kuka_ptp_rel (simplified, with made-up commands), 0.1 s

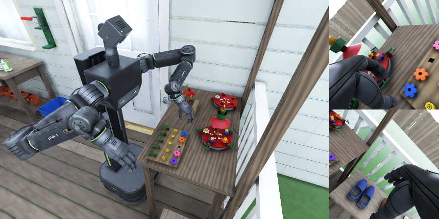R joints 142 98 -115 125 88 -81 19, 402 -380 248, -1 0 -100, 99 17 -1, 81, tips 13 -10 103, 18 89 104, 3 90 105, -11 90 102, -24 88 86. L joints 105 38 -113 130 48 -71 95, 458 70 111, 5 -1 -100, -99 16 -5, 39, tips 12 -14 104, 20 -65 106, 6 -66 105, -8 -34 55, -18 -33 50. Torso joints 676. Base. Camera 711 -630 774, -38 68 -62, 88 48 0

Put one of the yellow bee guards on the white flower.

R: PTP_REL {A1 -0.07, A2 0.11, A3 -0.07, A4 0.10, A5 -0.12, A6 0.09, A7 0.00}
L: PTP_REL {A1 0.13, A2 -5.78, A3 -1.62, A4 -1.73, A5 -0.97, A6 -0.03, A7 4.08}
L: GRIP(39.6)
SET_torso({t1 1.0})
